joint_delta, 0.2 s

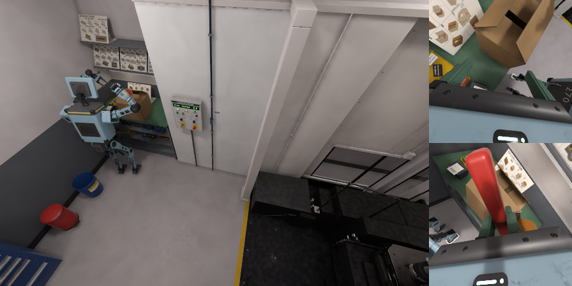R joints 152 77 -64 119 116 -102 -6, 264 -330 1450, 72 28 -63, 66 -54 52, 22. L joints 111 13 -49 66 95 -101 -15, 523 32 1362, 12 -56 -82, -96 -26 4, 110. Torso joints 503. Base. Camera -1507 -1631 2589, 66 5 -75, 8 -100 0

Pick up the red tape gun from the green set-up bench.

R501499500499498497496478 L500499499499500500500500 B499501500
